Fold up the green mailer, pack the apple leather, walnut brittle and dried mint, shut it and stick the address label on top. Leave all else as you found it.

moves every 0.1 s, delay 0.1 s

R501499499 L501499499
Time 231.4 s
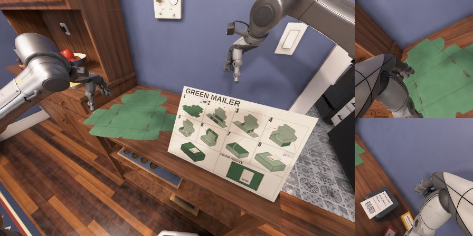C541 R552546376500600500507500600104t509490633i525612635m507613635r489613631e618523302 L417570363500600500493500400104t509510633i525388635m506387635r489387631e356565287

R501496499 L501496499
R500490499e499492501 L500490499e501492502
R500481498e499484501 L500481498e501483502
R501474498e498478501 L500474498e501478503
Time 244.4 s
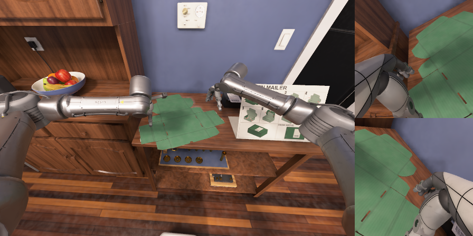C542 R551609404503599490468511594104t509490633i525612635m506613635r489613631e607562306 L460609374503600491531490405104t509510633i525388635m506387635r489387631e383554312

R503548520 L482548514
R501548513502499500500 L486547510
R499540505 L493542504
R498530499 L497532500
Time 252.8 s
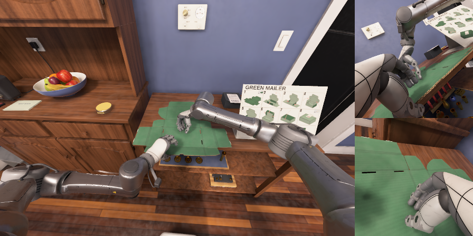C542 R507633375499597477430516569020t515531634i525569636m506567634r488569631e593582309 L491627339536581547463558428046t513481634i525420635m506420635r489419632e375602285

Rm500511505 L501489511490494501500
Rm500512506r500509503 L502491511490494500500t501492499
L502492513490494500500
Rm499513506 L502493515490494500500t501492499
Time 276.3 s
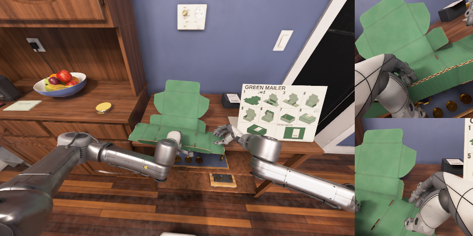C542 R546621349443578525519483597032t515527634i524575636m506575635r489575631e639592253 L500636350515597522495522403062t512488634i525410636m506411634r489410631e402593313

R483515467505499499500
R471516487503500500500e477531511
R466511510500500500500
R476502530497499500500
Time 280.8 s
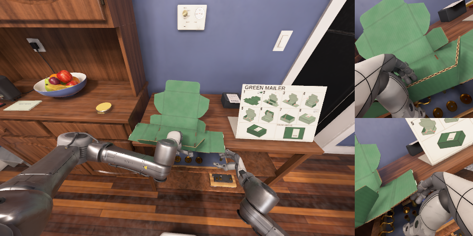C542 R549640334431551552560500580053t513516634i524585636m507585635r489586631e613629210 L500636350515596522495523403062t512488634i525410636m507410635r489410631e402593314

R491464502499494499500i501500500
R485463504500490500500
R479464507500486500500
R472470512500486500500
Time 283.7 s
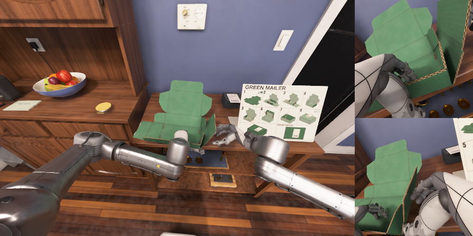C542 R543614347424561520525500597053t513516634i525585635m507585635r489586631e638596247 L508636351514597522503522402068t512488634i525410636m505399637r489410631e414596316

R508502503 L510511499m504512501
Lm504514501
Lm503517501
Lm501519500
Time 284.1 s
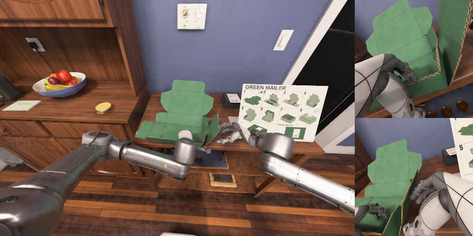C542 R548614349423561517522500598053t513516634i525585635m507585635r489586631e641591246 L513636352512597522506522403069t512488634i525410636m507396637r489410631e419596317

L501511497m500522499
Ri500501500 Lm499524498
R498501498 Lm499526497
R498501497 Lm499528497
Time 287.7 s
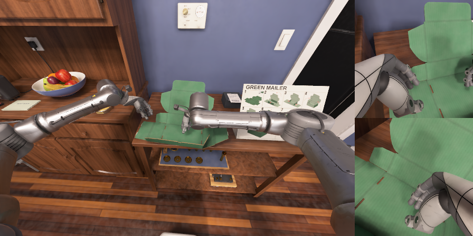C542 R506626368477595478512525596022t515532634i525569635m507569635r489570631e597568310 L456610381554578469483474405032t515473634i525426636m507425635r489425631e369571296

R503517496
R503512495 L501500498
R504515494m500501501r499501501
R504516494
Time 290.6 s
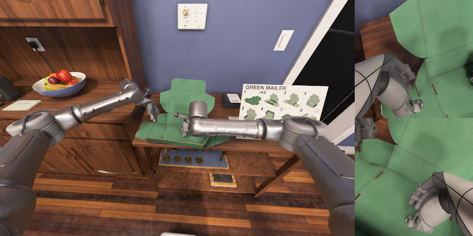C542 R507632369477596482512522597021t515531634i525569636m506569635r489568631e597573310 L466622387534585461484464408032t515473634i525424635m507425635r489425631e385571311

Rm500515506r499518504 L514499490512499494500i500502500
Rr499519504 L515500492511499494500
L516501496510500495500
L516502500509500495500
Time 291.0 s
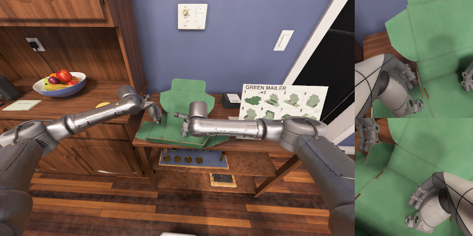C542 R507632369477596482512522597021t515531634i525569636m507569635r489569631e597573311 L471621384541588476483481403031t515473634i525426635m507425635r489425631e380577306

L516502501509500495500
Rr499520503 L518504503510500495500
Rm499516506 L520507505511500495500i500499500
L505506504508500496500
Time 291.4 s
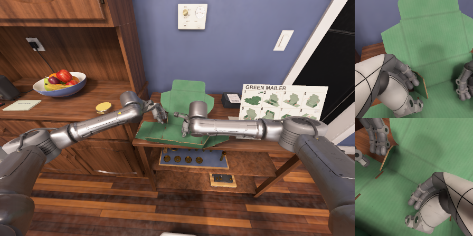C542 R507632369477596482512522597021t515531634i525569636m507569635r489569631e597573311 L478621386547587488482496402031t515473634i525427635m507425635r489425631e381584304

L481500500
Rr499519504 L463499501499500499500i500498501
L457504508496500498500e488481499
L467505510496500498500
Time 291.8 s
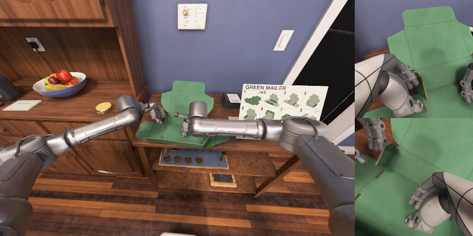C542 R507632369477596482512522597022t515531634i525569636m506569635r488571631e597573311 L472621387550586494482503402031t515473634i525426635m507425635r489425631e377586299

L484503506
L498502501
hold
Rm499516506
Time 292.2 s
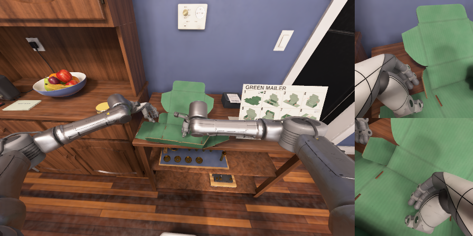C542 R507632369477596482512522597022t515531634i525569636m506569635r488571631e597573311 L464622390552585491482501402032t515473634i525425636m507425635r489425631e373581298

Rr500518504
L501502500
L502503502
L502503503
L502503503
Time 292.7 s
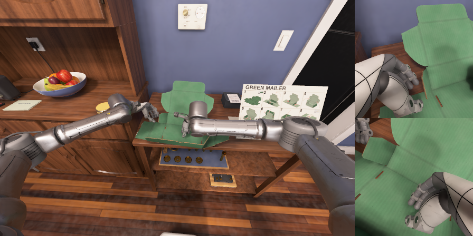C542 R507632369477596482512521597022t515531634i525569636m506569635r489571631e597573311 L464622390552585491482500402032t515473634i525425636m507425635r489425631e374581298

Rr500518505
hold
Rr500517505
Rm500517506
L501498500501502501500t499504500i500497499m500496500r500496500
Rm500517505 L501490500503507502500t499508500i500493499m500493500r500493500
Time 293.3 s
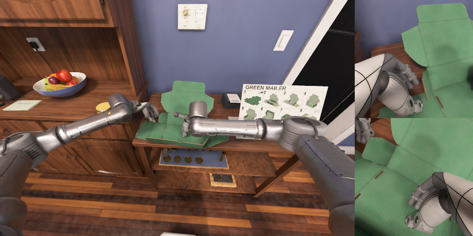C542 R507632369478596482512521597022t515531634i525569636m506569636r489570632e597573311 L464622391552585491482500402032t515473634i525425636m507425635r489425631e374581299

L502486500505512503500t498510500i500490500m500490501r500490500
Rr499518504 L502488500506516503500
Rm499517505 L503492500507517503500m500496500
L503494500507517503500
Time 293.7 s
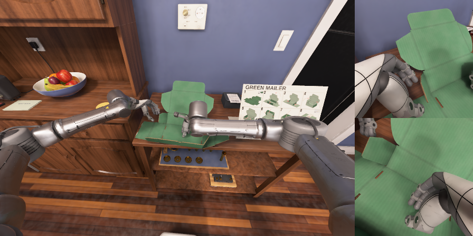C542 R507632369478596482512521597022t515531634i525569636m507569635r489570632e597573311 L464618391548587489467506406051t513482634i525415636m507415636r489415631e373576300

L505495500507517503500t500501500
L506495500507517503500
L507495501507517504500
L507496501507517504500
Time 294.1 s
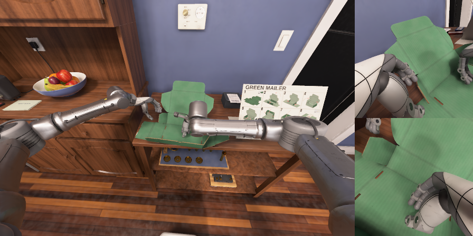C542 R507632369478596482512521597022t515531634i525569636m506569635r489570632e597573311 L465615391541590487445514418053t513484634i525414636m507414635r489414631e375572303

L507496501507517504500
L508498500507517503500
Rr499517503 L509498500507518503500
Rm500518505 L508498501507517504500
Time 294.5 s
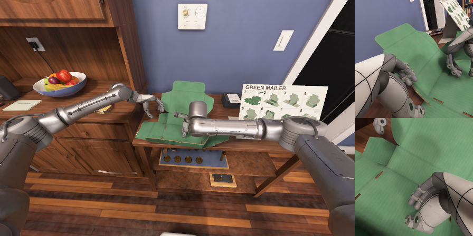C542 R507632369478596482512521597022t515531634i525569636m506569635r489570632e597573311 L468613391533593488426518436053t513484634i525414636m507414635r489414631e379571307

L509499501507517504500
L509499500507517504500
L509500500507517503500
L508500500507517503500e533500521
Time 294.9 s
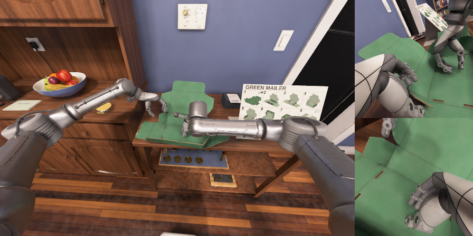C542 R507632369478596482512521597022t515531634i525569636m506569635r489570631e597573311 L470612391526596490411520459053t513484634i525414636m507414635r489414631e385571311

Rr499517504 L508502501507517504500
L509502501508517504500
L509504500508517503500
L507504500507517503500
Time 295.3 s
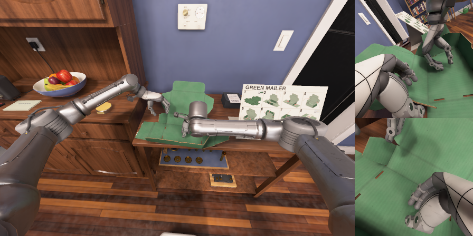C542 R507633369477596482512521597022t515531634i525569636m506570635r489570631e597573311 L473613392519598495403518484053t513484634i525414636m507414635r489414631e391570316

L506506500507517504500
L506507500507517504500
L505508500507516504500
Rr498516504 L504511500506515503500
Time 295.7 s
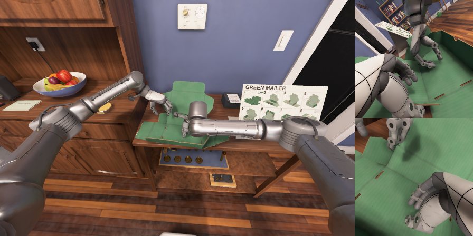C542 R507633368478596482512521597022t515531634i525569636m506570635r489571631e597573311 L475615392515599501402514511053t513484634i525414636m507414635r489414631e397571319

L503517500505511503500
L504523501
Rr498516505 L503521501501501501500
L502512500
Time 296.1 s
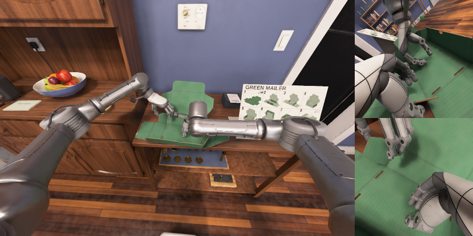C542 R507633368477596482512521597022t515531634i525569636m506570635r489571631e597573311 L476621392512599506404510527053t513484634i525414636m507414635r489414631e402573321

hold
hold
Lt501496500i500504500m500503500r500503500
Rm501518506 Lt501495500i500505500m500505500r500505500
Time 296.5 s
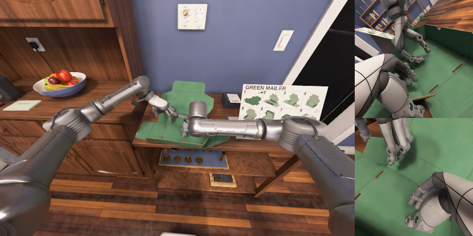C542 R507633368478596482512521597022t515531634i525569636m506570635r489570631e597573311 L477624392512599506404510527053t513484634i525414636m507414635r489414631e403574321

Lt501495500i500505500
Lt501496500i500506500m500505500r500505500
Lt501496500i500506500m500505500r500505500
L501501500i500506500m500505500r500505500
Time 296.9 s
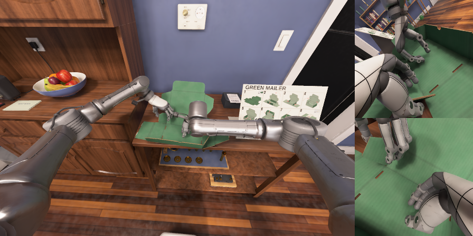C542 R507632369478596482512521597022t515531634i525569636m506569635r489570632e596573311 L477624392512599506404510527041t514478634i525422636m507421635r489420631e403574321

Lt501497500i500506500m500505500r500505500
Lt501496500i500506500m500505500r500505500
Li500506500m500505500r500505500
Lt501496500i500506500m500505500r500505500
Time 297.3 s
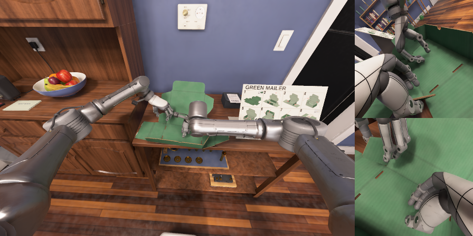C542 R507632369478596482512521597022t515531634i525569636m506569635r489570632e596573311 L477624392512599506404510527030t515474634i525429636m507427635r489427631e403574321

Lt501496500i500506500m500505500r500505500
Lt501496500i500506500m500505500r500505500
Rr498516504 Lt501496500i500506499m500505500r500505500
Lt501496500i500506499m500505500r500505500
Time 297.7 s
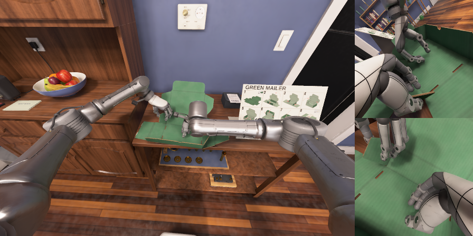C542 R507632369478596482512521597022t515531634i525569636m506569635r489570632e596573311 L477624392512599506404510527019t515470634i525437636m507433635r489433631e403574321

Rm501519505 Lt501496500i500506500m500505500r500505500
Lt501496500m500505500r500505500
Lt501495500i500504500m500505500r500505500
Rr498515504 Lt501495500m500505500r500505500
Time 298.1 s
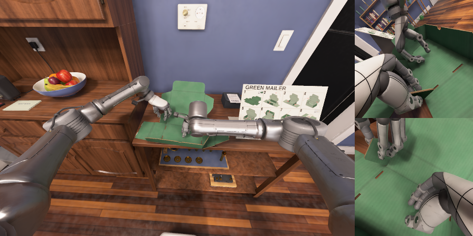C542 R507633369478596482512521597022t515531634i525569636m507569635r489570631e596573311 L477624392512599506404510527008t516466634i525443636m507439635r489439631e403574321

Lt501495500m500505500r500505500
Lt501495500i500501500
Lt501486495i498507497m499503498r500503499
Lt503472488i497515493m499507496r500505498
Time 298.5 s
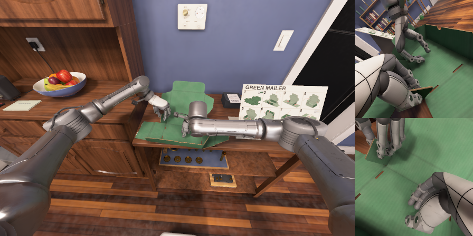C542 R507633369478596482512521597022t515531634i525569636m507569635r489570631e596573311 L477624392512599506404510527001t516462635i525445635m507444636r489443632e403574321

Lt505462480i495520489m499511493r500508497
Lt504464481
Lt505463481i492519491m499511494r500507497
Lt504464481i494520490r500508496
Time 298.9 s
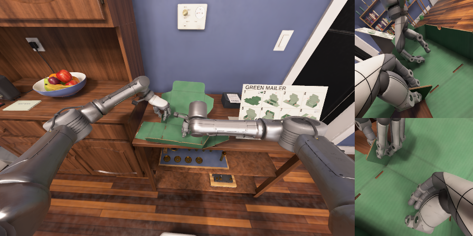C542 R507633368478596482512521597022t515531634i525569636m507569635r489570631e596573311 L477624392512599506404510527000t517459634i526447634m506445635r489443632e403574321

Lt504464481
Rm500519505r498515503 Lt504464481i494521489
Lt504464481
R502512497 Lt504464481
R500502499 Lt504464481m501511494
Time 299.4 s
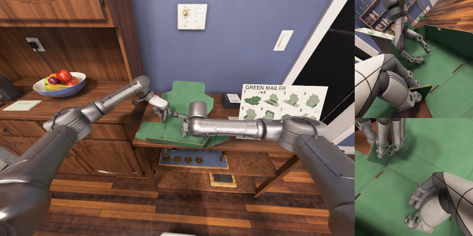C542 R507633369478596482512521597022t515531634i525569636m506570635r489571631e596573311 L477624392512599506404510528000t517459634i524447635m505445635r489444632e403574321

R499485499 Lt504464481r500507497
R499465499m501515504r499511503e496480507 Lt504464481
R502451495m500498500r501495499e501471506 Lt503464481
R507446490m500485496r501487497e504469504 Lt503464481m499510495
